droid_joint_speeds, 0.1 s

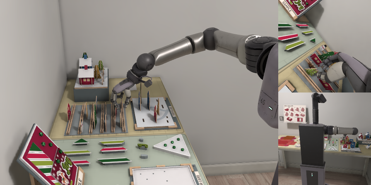R joints 76 82 90 100 -110 -42 25, 511 -349 93, 0 0 -100, 100 4 0, 14, tips 12 26 104, 20 53 106, 6 52 105, -8 34 55. Torso joints 788. Base. Camera 550 622 614, -10 -90 -43, -99 11 1

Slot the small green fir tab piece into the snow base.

[-0.06, -0.01, 0.05, 0.00, -0.02, 0.00, 0.01, 0.82, 0.000, 0.000, 0.000, 0.000, 0.000, 0.000, 0.000, 0.000, 0.000, 0.000, 0.000, 0.000, 0.000, 0.000, 0.000, 0.00]
